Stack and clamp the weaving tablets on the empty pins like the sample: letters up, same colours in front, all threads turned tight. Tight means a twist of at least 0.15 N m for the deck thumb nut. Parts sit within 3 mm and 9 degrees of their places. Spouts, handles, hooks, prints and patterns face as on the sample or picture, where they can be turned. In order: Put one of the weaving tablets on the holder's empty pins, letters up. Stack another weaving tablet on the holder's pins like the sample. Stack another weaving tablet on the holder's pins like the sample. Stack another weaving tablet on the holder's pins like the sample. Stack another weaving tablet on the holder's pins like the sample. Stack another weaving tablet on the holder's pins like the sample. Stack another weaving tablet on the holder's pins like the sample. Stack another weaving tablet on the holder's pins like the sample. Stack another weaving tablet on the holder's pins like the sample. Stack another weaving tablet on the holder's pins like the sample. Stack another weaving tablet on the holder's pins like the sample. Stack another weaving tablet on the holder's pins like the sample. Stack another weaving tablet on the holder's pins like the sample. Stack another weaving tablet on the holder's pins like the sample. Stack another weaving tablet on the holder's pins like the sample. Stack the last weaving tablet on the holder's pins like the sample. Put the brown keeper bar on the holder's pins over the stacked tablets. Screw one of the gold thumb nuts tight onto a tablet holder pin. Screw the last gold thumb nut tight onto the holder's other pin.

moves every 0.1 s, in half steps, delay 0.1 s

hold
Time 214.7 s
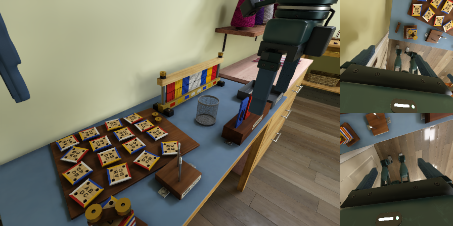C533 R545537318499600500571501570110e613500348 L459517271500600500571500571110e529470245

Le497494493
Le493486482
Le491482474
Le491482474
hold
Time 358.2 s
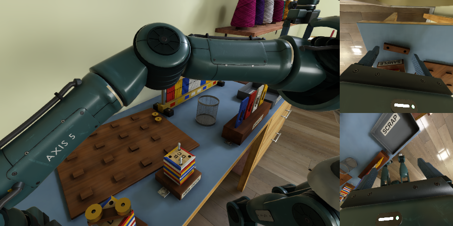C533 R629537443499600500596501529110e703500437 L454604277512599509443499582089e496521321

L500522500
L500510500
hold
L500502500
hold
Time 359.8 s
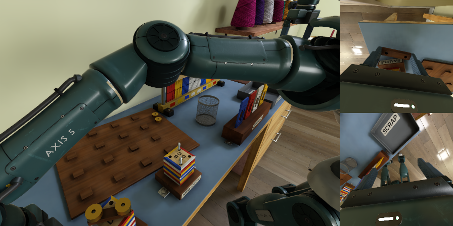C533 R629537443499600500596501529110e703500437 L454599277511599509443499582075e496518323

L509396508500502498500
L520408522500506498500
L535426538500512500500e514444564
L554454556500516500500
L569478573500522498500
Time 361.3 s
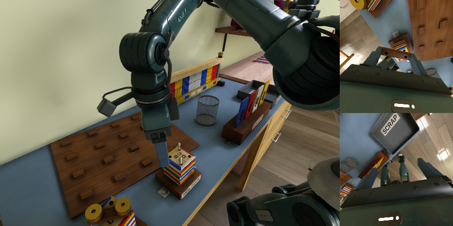C533 R629537443499600500596501529110e703500437 L499573324513599502489499599075e526487382

L527510530500510500500
L510504510
hold
hold
hold
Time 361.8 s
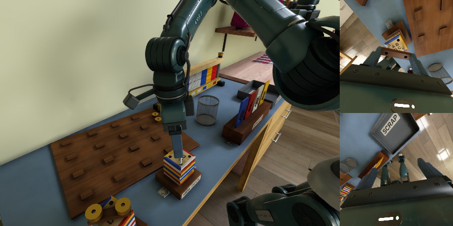C533 R629537443499600500596501529110e703500437 L506576331513599501496500600075e534486387

L506506501
L512510502
L510510502
L504510501
L500512500
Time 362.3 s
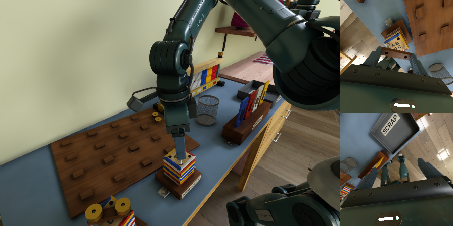C533 R629537443499600500596501529110e703500437 L508577332513599501496499600075e534486387

L500514500
L500518500
L500520498
L500524498500502500500
L500526500
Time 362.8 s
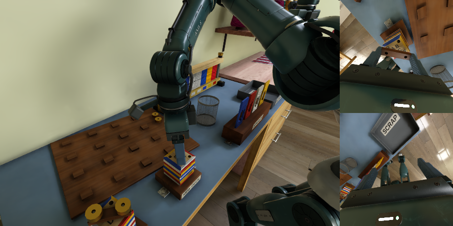C533 R629537443499600500596501529110e703500437 L508582332513599501496500600075e531488387

L500522500
L500512500
hold
hold
L500500500500500500510
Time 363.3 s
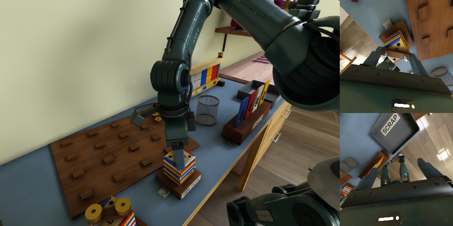C533 R629537443499600500596501529110e703500437 L508586332513599501497500600075e529489386

L500500500500500500509
hold
hold
L500496500
L500472500
L499448506500494500460
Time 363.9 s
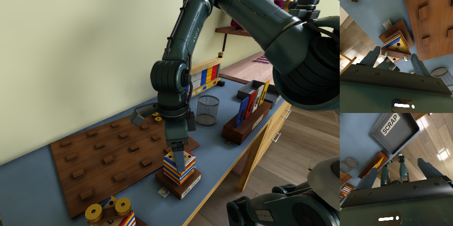C533 R629537443499600500596501529110e703500437 L508586332513599501497500600084e529489386

L492450531500464502460
L484464558499434504464e548506536
L479480575497414504500e553518543
L478492581497404504500e552530545
L479498584497400504500e554536545
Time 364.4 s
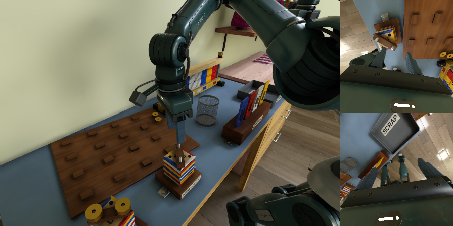C533 R629537443499600500596501529110e703500437 L505575343510599505455500589049e541489394

L478498581497400504500e555536542
L478500581495400503500e554536535
L477500583495400503500e555536529
L477498583498400502500e548534524
L478498581498398502500e543534521
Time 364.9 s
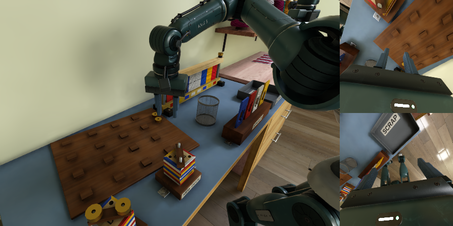C533 R629537443499600500596501529110e703500437 L499574366502600506401501516040e556500405

L480498580496398501500e534532515
L480498580496400499500
L480496582498400498500
L480502580498402498500
L482520572498408498500e499528506
